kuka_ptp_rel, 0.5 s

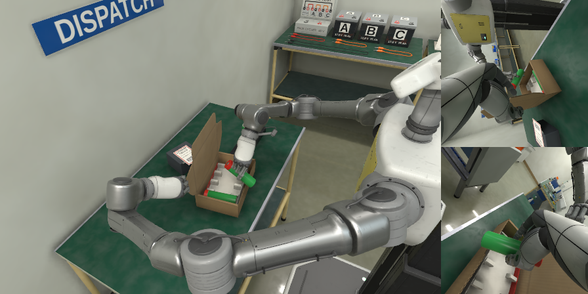R joints 53 35 -44 100 -100 72 134, 537 12 130, 24 4 -97, -21 98 -1, 20, tips 14 25 134, 16 74 135, 7 49 67, -11 46 60. L joints 73 62 -87 63 -19 85 7, 668 235 211, 33 -71 -62, 90 43 0, 17, tips 15 -28 134, 16 -74 135, 7 -47 80, -11 -43 71. Torso joints 721. Base. Camera 208 726 939, 38 -66 -65, -88 -48 -3

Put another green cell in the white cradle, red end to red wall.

R: PTP_REL {A1 -1.29, A2 -1.79, A3 -1.06, A4 -5.27, A5 -0.60, A6 -2.21, A7 -4.79}
R: GRIP(4.7)
L: PTP_REL {A1 -0.03, A2 -0.02, A3 -0.01, A4 -0.11, A5 0.03, A6 0.08, A7 -0.06}
L: GRIP(16.6)
